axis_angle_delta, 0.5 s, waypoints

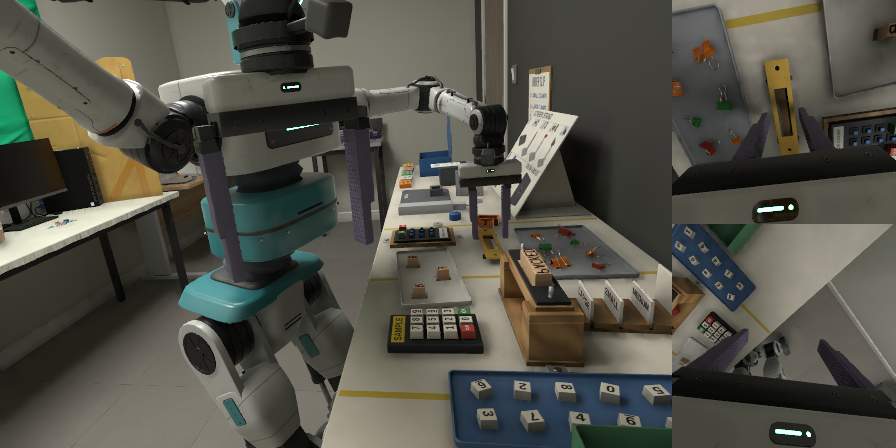R 385 -331 240, 0 -1 -100, -48 -88 1, 128. L 404 320 38, 0 0 -100, -93 -37 0, 54. Base. Camera 639 -630 378, -55 78 -29, 83 54 -12

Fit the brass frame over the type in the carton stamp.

right position: 0.0 0.0 0.0
left position: 0.0 0.0 -1.5; rotation: -0.22 -0.98 -0.01 0.1; gripper: 3.1
base: 0.0 0.0 0.0
